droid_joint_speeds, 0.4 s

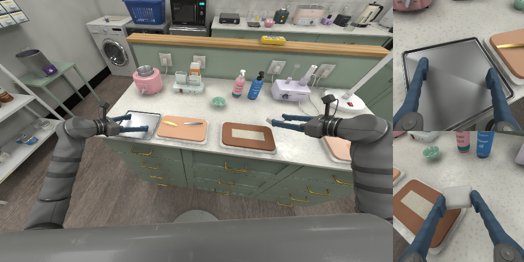R joints -9 40 32 127 -136 90 -45, 480 -399 97, 72 37 -58, 46 -89 0, 53. L joints 6 35 4 114 -139 80 -50, 564 285 22, 63 -52 -57, -63 -77 0, 124. Camera 95 -3 530, 62 -3 -79, -4 -100 0

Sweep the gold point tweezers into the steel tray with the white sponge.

[0.55, 0.11, -0.71, -0.26, 0.26, 0.03, -0.34, 0.57, 0.00, 0.00, 0.00, 0.00, 0.00, 0.00, 0.00, 0.00]
